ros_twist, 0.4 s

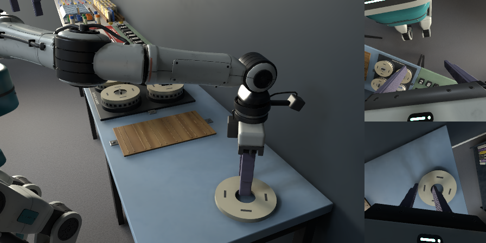R 264 -766 9, 0 0 -100, -88 -47 0, 48. L 328 89 285, 0 0 -100, 0 100 0, 128. Base. Camera -248 -979 483, 69 52 -51, 59 -81 -2

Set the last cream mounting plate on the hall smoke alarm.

right_twist: {linear: {x: 0.001, y: 0.001, z: 0.002}, angular: {x: 0.00, y: 0.00, z: 0.01}}
right_gripper: {position: 0.040}
left_twist: {linear: {x: 0.000, y: 0.000, z: 0.000}, angular: {x: 0.00, y: 0.00, z: 0.00}}
left_gripper: {position: 0.128}
cmd_vel: {linear: {x: 0.000, y: 0.000}, angular: {z: 0.000}}
